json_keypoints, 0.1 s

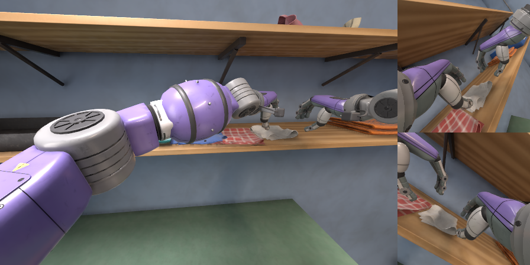R 616 -352 570, 65 11 -75, 74 13 66, 36, tips 15 22 124, 21 72 125, 4 73 125, -13 73 121. L 610 -233 582, 52 -43 -74, -57 47 -67, 48, tips 15 -15 124, 21 -78 125, 4 -78 125, -13 -79 122. Base. Head 0 16. Camera 98 0 681, 96 0 -28, 0 -100 0
{"right": {"points": [537.9, -365.3, 660.0, 595.0, -355.2, 551.4, 636.3, -348.2, 587.9], "thumb": [14.7, 21.9, 124.0], "index": [21.3, 72.3, 125.1], "middle": [3.9, 72.5, 125.0], "ring": [-12.6, 73.0, 121.5]}, "left": {"points": [547.7, -182.3, 670.5, 590.5, -217.4, 558.7, 629.7, -249.5, 604.7], "thumb": [15.2, -15.0, 124.1], "index": [21.0, -78.5, 125.2], "middle": [3.8, -78.3, 125.3], "ring": [-12.7, -79.3, 121.6]}, "base": [0.0, 0.0, 0.000], "head": [0.002, 0.280]}

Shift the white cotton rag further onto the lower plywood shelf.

{"right": {"points": [536.6, -365.2, 661.8, 593.5, -355.0, 553.0, 635.0, -347.9, 589.6], "thumb": [14.8, 21.5, 124.0], "index": [21.3, 71.8, 125.1], "middle": [3.9, 72.6, 125.0], "ring": [-12.5, 72.3, 121.4]}, "left": {"points": [548.0, -182.3, 670.3, 590.6, -217.3, 558.3, 630.1, -249.5, 604.6], "thumb": [15.3, -14.9, 124.0], "index": [21.0, -78.6, 125.2], "middle": [4.1, -79.0, 125.3], "ring": [-12.8, -79.8, 121.5]}}
